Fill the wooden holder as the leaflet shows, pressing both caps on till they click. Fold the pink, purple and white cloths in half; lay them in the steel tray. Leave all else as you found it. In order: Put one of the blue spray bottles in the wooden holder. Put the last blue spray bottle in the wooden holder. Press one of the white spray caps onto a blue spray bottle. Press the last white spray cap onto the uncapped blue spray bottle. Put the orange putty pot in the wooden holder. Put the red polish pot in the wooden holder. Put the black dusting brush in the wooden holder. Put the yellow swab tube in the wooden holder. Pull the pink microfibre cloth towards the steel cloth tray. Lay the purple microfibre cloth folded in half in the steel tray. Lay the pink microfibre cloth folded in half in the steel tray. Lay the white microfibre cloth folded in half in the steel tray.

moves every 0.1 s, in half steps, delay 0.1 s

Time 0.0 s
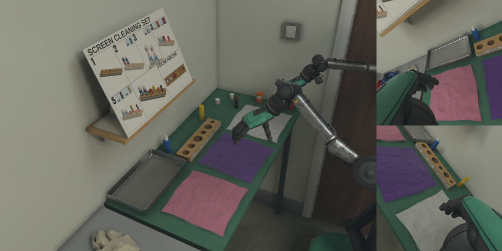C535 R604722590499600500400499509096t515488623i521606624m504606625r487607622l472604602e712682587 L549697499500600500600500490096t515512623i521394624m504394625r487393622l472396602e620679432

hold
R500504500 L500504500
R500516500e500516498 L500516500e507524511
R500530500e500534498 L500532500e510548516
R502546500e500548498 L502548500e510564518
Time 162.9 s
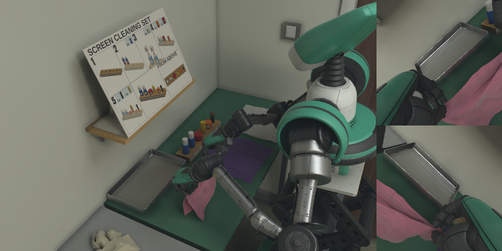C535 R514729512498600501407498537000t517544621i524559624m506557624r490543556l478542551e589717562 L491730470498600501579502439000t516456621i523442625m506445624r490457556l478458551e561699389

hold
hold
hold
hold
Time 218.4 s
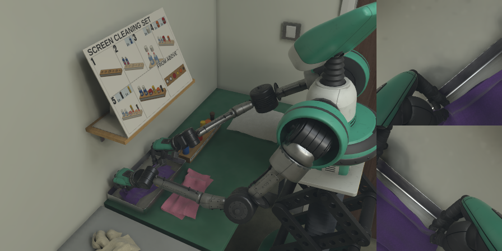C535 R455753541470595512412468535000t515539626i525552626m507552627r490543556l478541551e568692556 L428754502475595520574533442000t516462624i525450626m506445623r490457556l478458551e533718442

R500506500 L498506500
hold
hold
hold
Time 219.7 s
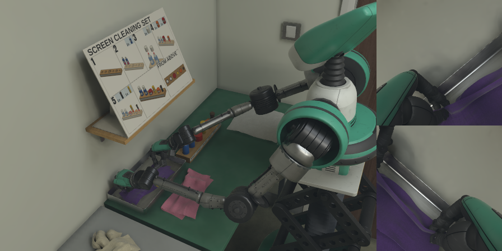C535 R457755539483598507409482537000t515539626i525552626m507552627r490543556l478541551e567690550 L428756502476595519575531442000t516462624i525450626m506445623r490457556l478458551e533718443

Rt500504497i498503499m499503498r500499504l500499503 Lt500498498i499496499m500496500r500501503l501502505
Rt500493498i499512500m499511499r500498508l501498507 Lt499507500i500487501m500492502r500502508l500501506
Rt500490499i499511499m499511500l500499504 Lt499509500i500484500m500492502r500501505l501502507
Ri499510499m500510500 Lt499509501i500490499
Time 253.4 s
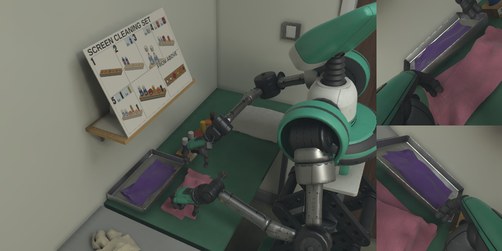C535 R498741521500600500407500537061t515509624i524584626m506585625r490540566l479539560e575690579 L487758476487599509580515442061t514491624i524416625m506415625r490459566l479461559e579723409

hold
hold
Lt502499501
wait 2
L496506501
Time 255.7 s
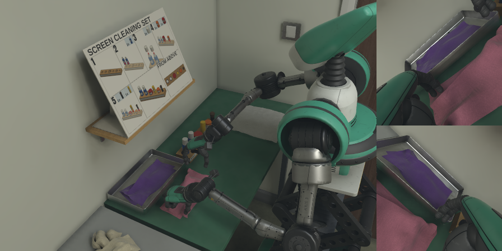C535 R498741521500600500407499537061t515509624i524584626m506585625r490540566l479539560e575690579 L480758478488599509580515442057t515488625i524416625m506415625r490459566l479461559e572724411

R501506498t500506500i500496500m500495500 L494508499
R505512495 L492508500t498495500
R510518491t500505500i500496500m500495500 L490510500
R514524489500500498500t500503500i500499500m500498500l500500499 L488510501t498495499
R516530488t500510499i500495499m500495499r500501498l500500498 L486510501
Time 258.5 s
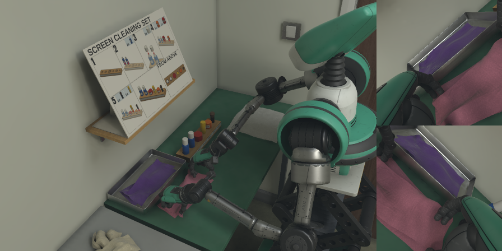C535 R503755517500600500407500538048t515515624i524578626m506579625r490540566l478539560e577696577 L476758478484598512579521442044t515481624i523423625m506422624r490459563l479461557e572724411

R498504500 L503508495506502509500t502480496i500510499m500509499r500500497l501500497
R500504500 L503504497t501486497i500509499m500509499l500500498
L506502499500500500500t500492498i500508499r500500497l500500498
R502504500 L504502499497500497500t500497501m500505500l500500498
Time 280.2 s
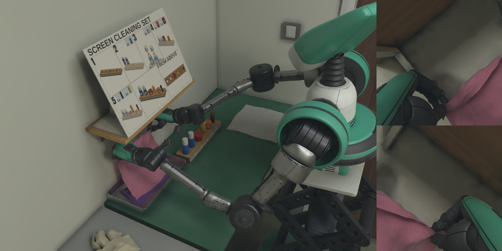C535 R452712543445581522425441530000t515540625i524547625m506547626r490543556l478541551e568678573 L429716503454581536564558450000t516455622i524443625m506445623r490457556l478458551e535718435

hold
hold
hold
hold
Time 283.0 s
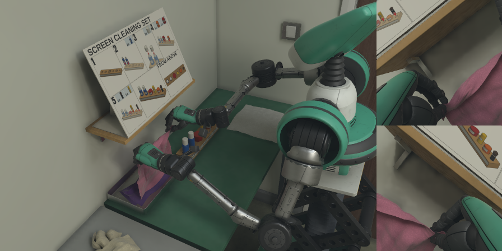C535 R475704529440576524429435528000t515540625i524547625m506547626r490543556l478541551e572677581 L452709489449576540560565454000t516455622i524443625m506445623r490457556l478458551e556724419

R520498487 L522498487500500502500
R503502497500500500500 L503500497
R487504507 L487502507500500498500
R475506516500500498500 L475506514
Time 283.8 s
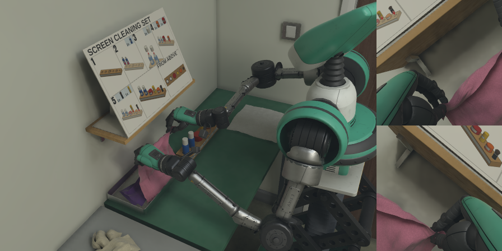C535 R473705530441577524428436528000t515540625i524547625m506547626r490543556l478541551e571677580 L451710489449577539561564453000t516455622i524443625m506445623r490457556l478458551e555724420

R477510514499500496500 L477510514498500499500
R477512516499500496500 L478512513498500499500
R478510513 L478508513498500499500
R482510510498500499500 L480510513
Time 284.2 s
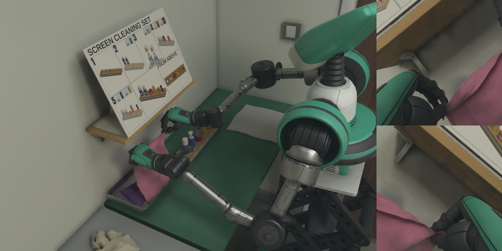C535 R468707533443578523427438529000t515540625i524547625m506547626r490543556l478541551e571677579 L446713492451578538562562452000t516455622i524443625m506445623r490457556l478458551e550723422

R484510510 L482510510500500498500
R484512510500500498500 L484512510500500498500
R484512510500500498500 L486512510498500499500
R485510508500500498500 L485512508
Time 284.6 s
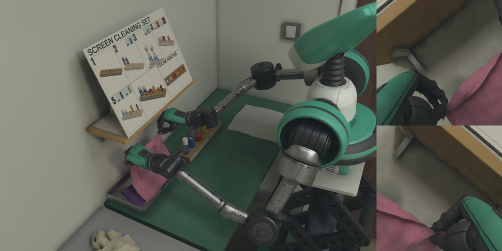C535 R464710535444580523426439529000t515540625i524547625m506547626r490543556l478541551e570678577 L441716494452579537563561451000t516455622i524443625m506445623r490457556l478458551e546722425

R487510507500500498500 L487510507500500498500
R491508506500500498500 L489508507
R491508506 L491506506
R493508504 L493508506
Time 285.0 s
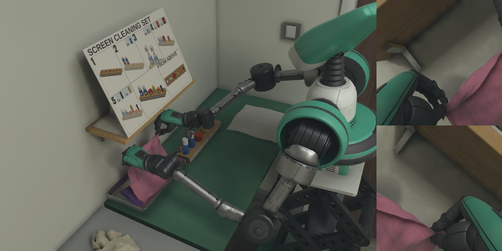C535 R462712537445581522425441530000t515540625i524547625m506547626r490543556l478541551e570679576 L439718496453580537563560451000t516455622i524443625m506445623r490457556l478458551e545722427

R493508504 L493508504498500499500
hold
R498500500498500499500 L498500500
hold
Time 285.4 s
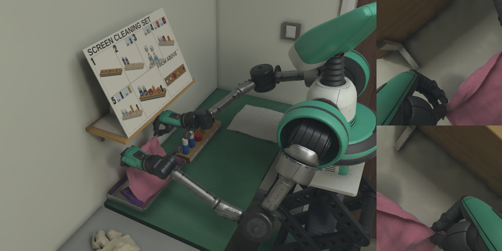C535 R460714537445581522425441530000t515540625i524547625m506547626r490543556l478541551e570679576 L438719497454581536564559450000t516455622i524443625m506445623r490457556l478458551e544722428

R502498501500500500500
hold
hold
R500500500
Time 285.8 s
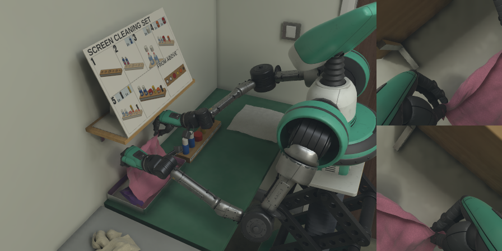C535 R460713537445581522425441530000t515540625i524547625m506547626r490543556l478541551e570679576 L438719497454581536564559450000t516455622i524443625m506445623r490457556l478458551e544722428

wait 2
R497504503 L497504503
R491510506500500498500e497496497 L493510506
R488516509 L488514509500500498500
R484518512500500498500 L484520510
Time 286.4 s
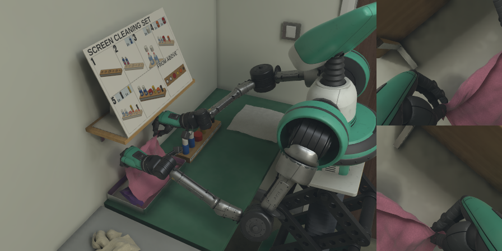C535 R459715538446581522424442530000t515540625i524547625m506547626r490543556l478541551e569679575 L436721498454581536564558450000t516455622i524443625m506445623r490457556l478458551e543722429

R482524512497500497500 L482522512497500497500
R482528512 L482526512
R482532512499500496500 L482530512498500499500
R482536512499500496500e502526481 L482534512497500497500
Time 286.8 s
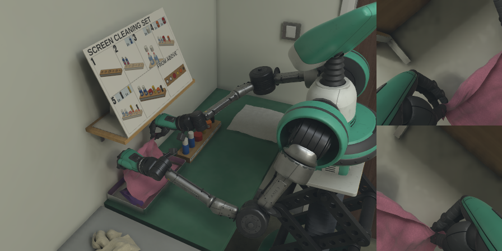C535 R455721541448583521423444531000t515540625i524547625m506547626r490543556l478541551e569681572 L432726500455582535565557449000t516454622i524443625m506445623r490457556l478458551e540721432

R484538512499500496500e501528479 L482534512
R488540511497500497500 L484534512497500497500
R492536510 L490534511
R495532505500500498500 L496530507497500497500
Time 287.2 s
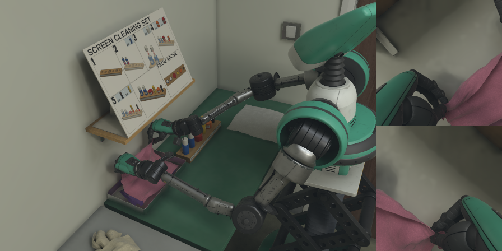C535 R452729543450585520422447532000t515540625i524547625m506547626r490543556l478541551e569686568 L429734502458584533567554448000t516454622i524443625m506445623r490457556l478458551e538720435

R500528502499500496500 L499526504
R502524501 L500522502
R502520501 L502520501500500498500
R500516502 L502514501
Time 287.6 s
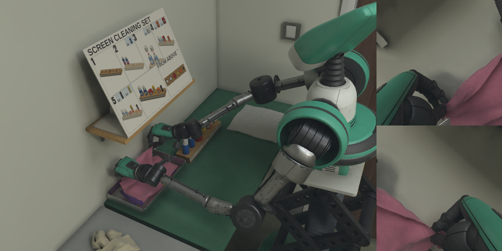C535 R452734544452585519421448532000t515540625i524547625m506547626r490543556l478541551e569688567 L429739503459585532567553448000t516454622i524443625m506445623r490457556l478458551e538720436

R500508500 L500506500
L500502500
hold
hold
R500490502 L500492500
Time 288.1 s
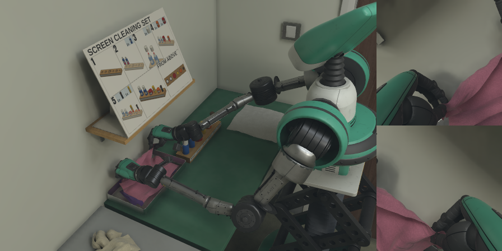C535 R452736544452585519421448532000t515540625i524547625m506547626r490543556l478541551e569689566 L429740503459585532568552448000t516454622i524443625m506445623r490457556l478458551e538721436

R499484502 L499484502
R497478505 L495478503500498502500
R495478505500500502500 L493478506
R494480508501500504500 L491480506501500504500
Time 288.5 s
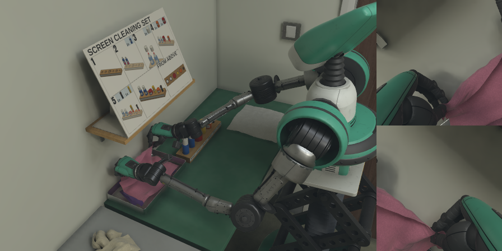C535 R451732544451585520421448532000t515540625i524547625m506547626r490543556l478541551e569687567 L428737504458585532568553448000t516454622i524443625m506445623r490457556l478458551e537720437

R490484509 L489484507
R486494511500500502500 L485496508
R484504512 L484504510500500502500
R488512509 L484510510
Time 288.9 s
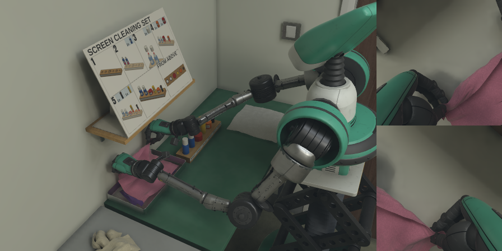C535 R449731547450584520422446531000t515540625i524547625m506547626r490543556l478541551e568687566 L425735505457584533566554448000t516454622i524443625m506445623r490457556l478458551e535719438

R491516506 L489514507
R497518505 L495514503
R500518502 L498514500
R500514502 L500514500
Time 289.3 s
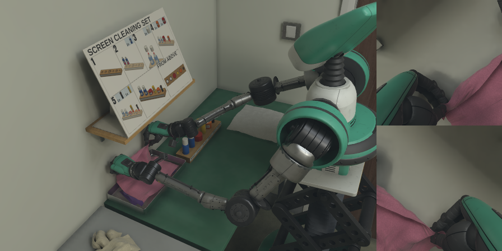C535 R447734548450584520422446531000t515540625i524547625m506547626r490543556l478541551e568688563 L424738506457584533566554448000t516454622i524443625m506445623r490457556l478458551e534718440

R500512502 L500514500
hold
R502502500
hold
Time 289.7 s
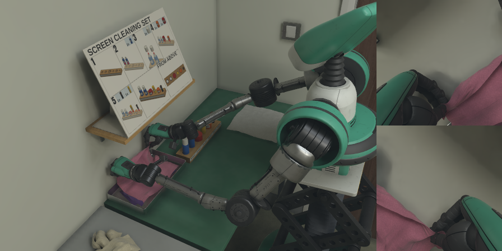C535 R448736548450584520422446531000t515540625i524547625m506547626r490543556l478541551e568689562 L424740506457584533566554448000t516454622i524443625m506445623r490457556l478458551e534718440

hold
R501492498e497490505 L501494498
R505486497 L503488497
R509482494 L507482494500500498500
R513482493 L509480494
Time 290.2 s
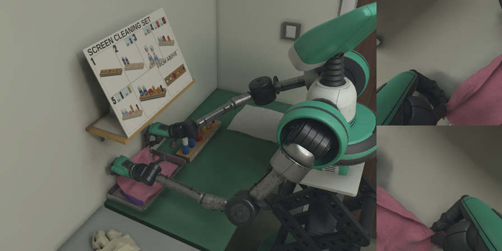C535 R448734547450584520422446531000t515540625i524547625m506547626r490543556l478541551e568687565 L424738506457584533567554448000t516454622i524443625m506445623r490457556l478458551e535719439

R514482489500500498500 L510482491500500498500
R516486488 L514486489500500498500
R519492485499500496500 L517492486499502496500
R525498484499500494500 L519498485497502495500
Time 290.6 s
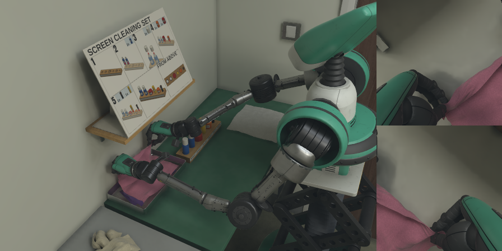C535 R452731544451585520421447532000t515540625i524547625m506547626r490543556l478541551e569687568 L427735504459585532567553448000t516454622i524443625m506445623r490457556l478458551e536719436

R528504481499500494500 L523504484497500495500
R530510479497500495500 L526508481497500495500
R530512479496500493500 L528510481497500495500
R530514480498500492500 L526512481495500495500e520510487
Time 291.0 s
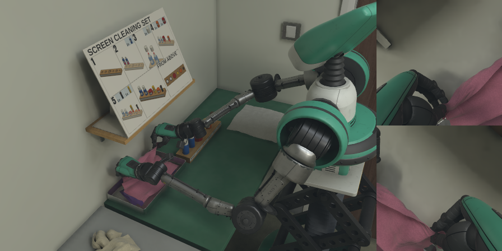C535 R458733540455587518419451533000t515540625i524547625m506547626r490543556l478541551e570688571 L432737500462587531569549446000t516454622i524443625m506445623r490457556l478458551e539720432

R530516480499500494500 L525516484495500495500
R529520483497500495500e506504509 L525516486497500495500
R525522486496500493500 L523518486497500495500
R522522487 L522518487495500495500
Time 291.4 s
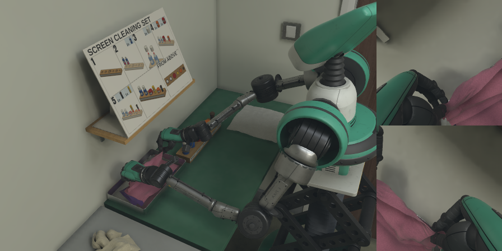C535 R463737537458589517417455533000t515540625i524547625m506547626r490543556l478541551e572690572 L437740497465589528570545445000t516454622i524443625m506445623r490457556l478458551e542722431

R520524489499500494500 L518516490495500495500
R517522492499500494500 L516516490497500495500
R513522493497500495500 L513516493497500497500
R511520493 L511514493497500497500
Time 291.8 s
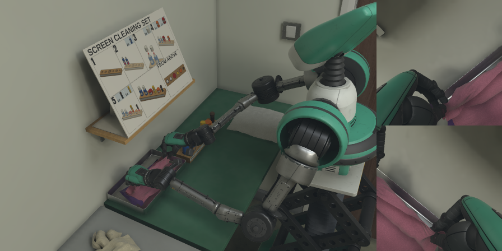C535 R467742535462591516416459534000t515540625i524547625m506547626r490543556l478541551e572691572 L441743495468591526572541444000t516454622i524443625m506445623r490457556l478458551e545723428

R509516494499500496500 L509512496
R507512496 L507508496500500498500
R503506497 L503506497
R502502500
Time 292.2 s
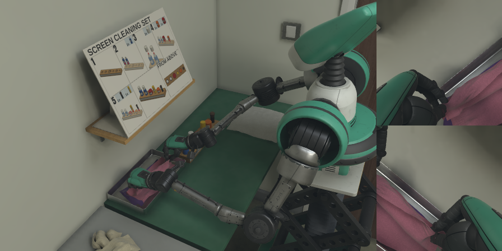C535 R469745534464592515415461534000t515540625i524547625m506547626r490543556l478541551e573693571 L442746494469592525573539444000t516454622i524443625m506445623r490457556l478458551e546723427

hold
hold
R499492502 L499494502
R497484503500500502500 L497486503500500502500
R495478503 L495482503
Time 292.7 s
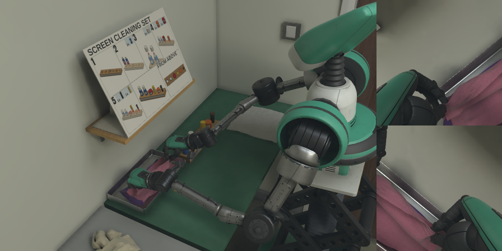C535 R469744534464592515415461534000t515540625i524547625m506547626r490543556l478541551e573693572 L442745494469592525573539444000t516454622i524443625m506445623r490457556l478458551e546723427

R493476504501500504500 L495480503501500504500
R491472506501498504500 L493476504503500503500
R489470507501498506500e496484507 L491474504503500503500
R487466507501500506500 L489470507503500503500
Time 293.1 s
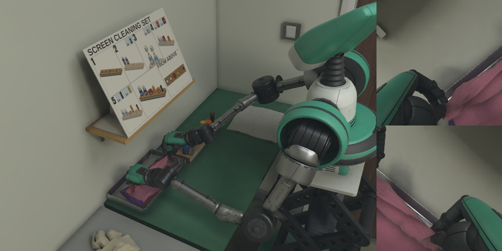C535 R467738535461591516416458533000t515540625i524547625m506547626r490543556l478541551e573690573 L440740495467591526571542444000t516454622i524443625m506445623r490457556l478458551e545722428

R486464510501500506500 L487470507503500505500
R484462510501500506500 L486468510504500507500
R482460512501500506500 L486466510506500507500
R480458513504500507500 L484464510506500507500
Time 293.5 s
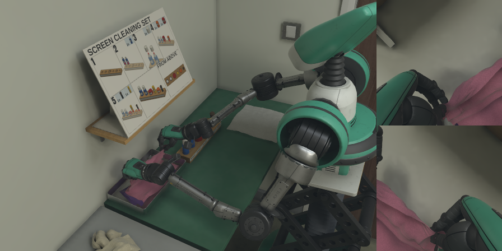C535 R464732537457589517417454533000t515540625i524547625m506547626r490543556l478541551e572688574 L438735497464589528570546445000t516454622i524443625m506445623r490457556l478458551e543722429

R478458513504500509500 L482460510506500509500
R477458514505500511500 L480462513506500509500
R475458514505500511500e492480500 L480464513506500509500
R473460517504500509500e491478498 L477464516506500509500
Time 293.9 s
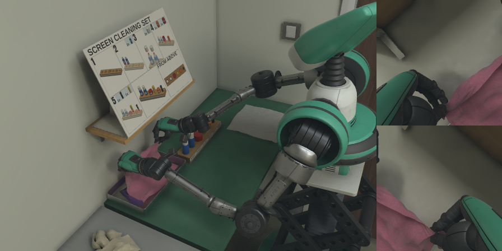C535 R458722540451585519421447531000t515540625i524547625m506547626r490543556l478541551e570684574 L433726500458585532567553448000t516454622i524443625m506445623r490457556l478458551e539720431

R471462517502500510500 L475466516506500507500
R471468517502500508500 L475474516506500507500
R472476519504500507500 L477486516505500505500
R475494516503500505500 L479506515503498505500
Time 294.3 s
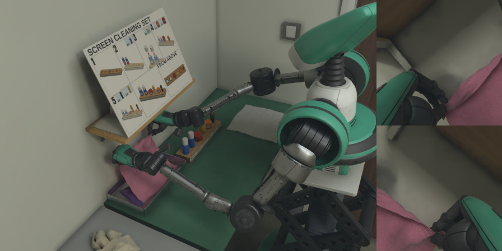C535 R452715544446582521424442530000t515540625i524547625m506547626r490543556l478541551e569681572 L428721503454582536564558450000t516455622i524443625m506445623r490457556l478458551e536718435

R479516515501500506500 L480520513
R482534512 L482534512500500502500
R486542511 L486538510502500501500
R492542508500500502500 L489538507
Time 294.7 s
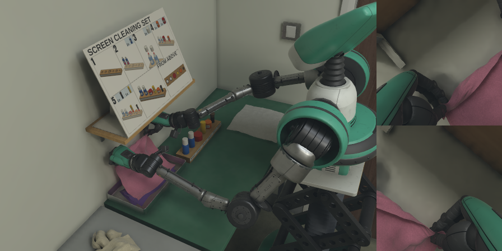C535 R448719546444580522426440530000t515540625i524547625m506547626r490543556l478541551e568683570 L424726505453581536564559450000t516455622i524443625m506445623r490457556l478458551e534718437

R495538505 L493532506
R497532505 L495526505
R497530503 L497526503
R499528502 L498524500
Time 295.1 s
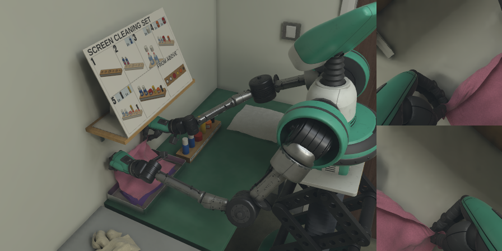C535 R447728548444580522426440530000t515540625i524547625m506547626r490543556l478541551e568687565 L423733506453580536564560451000t516455622i524443625m506445623r490457556l478458551e534718439

R500524500e497502488 L498522500
R500520500e498502490 L500520500
R500514502e498504492 L500514500
R500510500e499504496 L500508500
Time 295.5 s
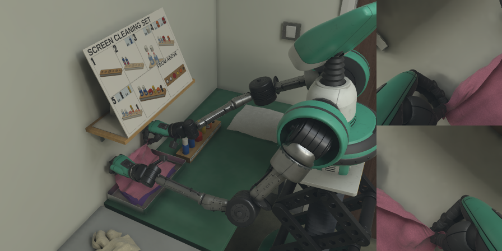C535 R446732548444580522426440530000t515540625i524547625m506547626r490543556l478541551e568688563 L422737506453580536564560451000t516455622i524443625m506445623r490457556l478458551e534718439

R500504500
hold
hold
R502498500
hold
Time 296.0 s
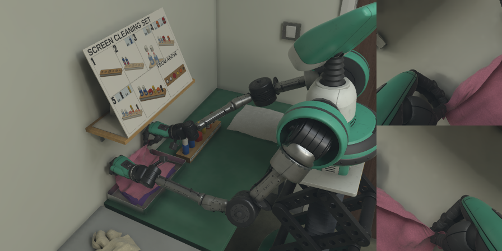C535 R446733548444580522426440530000t515540625i524547625m506547626r490543556l478541551e568688563 L422738506452580536564560451000t516455622i524443625m506445623r490457556l478458551e534719439

R500504500 L500504500500502500500
R500510500 L500508500
R502516500500500498500 L502512500
R504516499 L502514500
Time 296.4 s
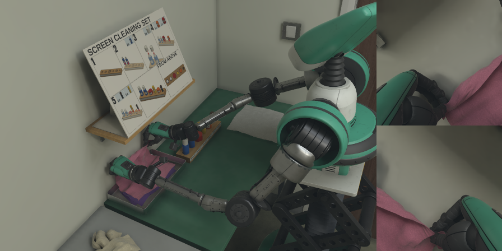C535 R446734548444580522426440530000t515540625i524547625m506547626r490543556l478541551e568689562 L422739506453580537563560451000t516455622i524443625m506445623r490457556l478458551e534718438

R503518497 L504514499498500499500
R505518497500500498500 L503514497
R507514494499500496500 L505512497
R509510494499500496500 L507510496499500496500
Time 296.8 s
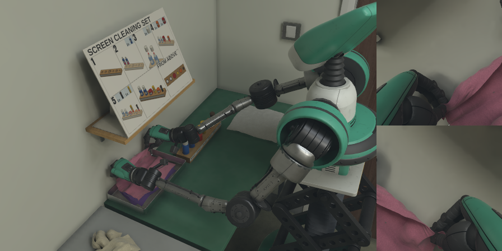C535 R447738547445581522425441530000t515540625i524547625m506547626r490543556l478541551e568690561 L423741506453581536564559450000t516454622i524443625m506445623r490457556l478458551e534718438

R516506490499500494500 L511504493497502495500
R523502486498500492500 L516502490494500493500
R527500483496500491500 L519502485494500493500
R527502483496500491500 L519502485494500493500
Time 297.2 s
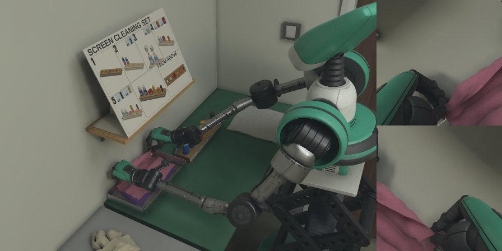C535 R450740545448583521423444531000t515540625i524547625m506547626r490543556l478541551e569691563 L425743505456583534565556449000t516454622i524443625m506445623r490457556l478458551e536719437

R527502483496500491500 L519500485494500493500
R527504483496500491500 L520502487494500491500
R527504483496500491500 L520502487494500491500
R525506484496500491500e503496512 L519502485492500494500e511506495
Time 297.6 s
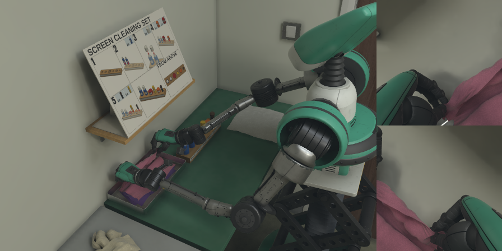C535 R457741541455587518419451532000t515540625i524547625m506547626r490543556l478541551e571692568 L430744502461587531568549446000t516454622i524443625m506445623r490457556l478458551e538720434

R523506484498500492500 L518502488494500493500e511506495
R522508487498500492500 L516506490494500493500
R520512489496500493500 L514508490494500493500
R516512490497500495500 L512506491
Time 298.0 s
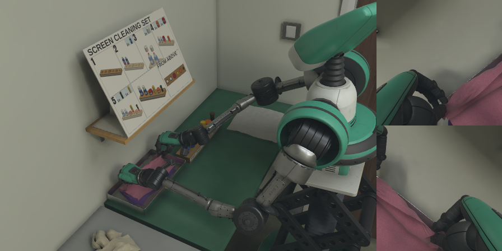C535 R462742538460590516416456533000t515540625i524547625m506547626r490543556l478541551e572692569 L434745499466590527571543444000t516454622i524443625m506445623r490457556l478458551e540721433

R513512493499500494500 L511504493497500497500
R511512493499500494500 L511506493497500497500
R509510494 L509506494497500497500
R509510494498500499500 L505506497497500497500
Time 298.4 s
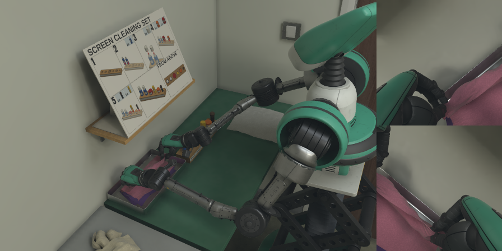C535 R464745536463592515415460534000t515540625i524547625m506547626r490543556l478541551e572693569 L436746497468591525572540443000t516454622i524443625m506445623r490457556l478458551e541721431

R505506497500500498500 L503502497
L502500500
hold
hold
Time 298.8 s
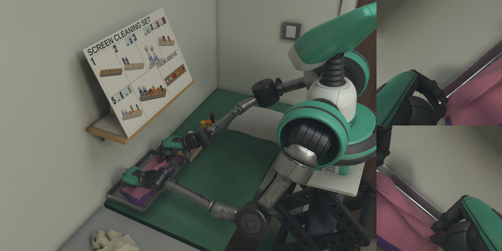C535 R465746536464592515415461534000t515540625i524547625m506547626r490543556l478541551e572693569 L437747497469592524572539443000t516454622i524443625m506445623r490457556l478458551e541721431

R504498499 L503500497
R507500496498500499500 L507500496500500498500
R509500496 L511500493
R511500493497498497500 L512498491497498497500
R511502493 L514500489497498497500
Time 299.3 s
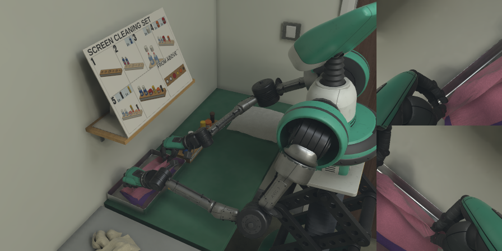C535 R466746535465592514414462535000t515540625i524547625m506547626r490543556l478541551e573694570 L438747496470593524573538443000t516454622i524443625m506445623r490457556l478458551e542722430

R513504493499500496500 L516500490497500497500
R513506493499500496500 L518504490497500497500
R511508493499500496500 L516506488497500497500
R506512499499500496500 L507512494
